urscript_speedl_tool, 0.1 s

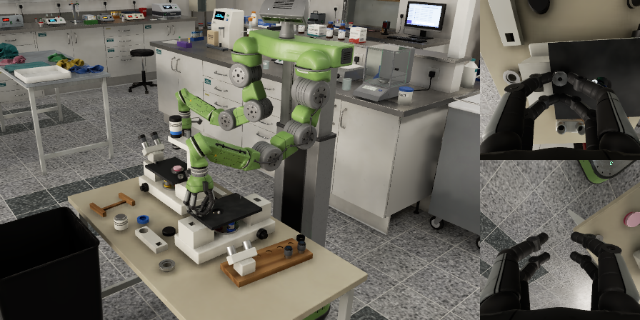R -272 878 2272, 0 100 0, 5 0 -100, 35, tips 18 -26 146, 18 25 147, -18 25 147, -18 -26 147. L -129 822 1454, 0 100 0, 83 0 56, 18, tips 19 16 146, 18 -17 146, -18 -6 142, -18 6 142. Base. Camera 976, 1 39 92, 100 -2 0

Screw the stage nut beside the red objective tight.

speedl(in_tool([0.000, 0.000, 0.000, 0.00, 0.00, 0.00]), a=5) # right
rq_move(184) # right
set_thumb([0.000, 0.000, 0.000]) # right
set_index([0.000, 0.000, 0.000]) # right
set_middle([0.000, 0.000, 0.000]) # right
set_ring([0.000, 0.000, 0.000]) # right
speedl(in_tool([0.008, -0.046, 0.002, 0.05, 0.06, 2.17]), a=5) # left
rq_move(249) # left
set_thumb([0.000, 0.000, 0.000]) # left
set_index([0.000, 0.000, 0.000]) # left
set_middle([0.000, 0.000, 0.000]) # left
set_ring([0.000, 0.000, 0.000]) # left
set_base([0.000, 0.000, 0.00])
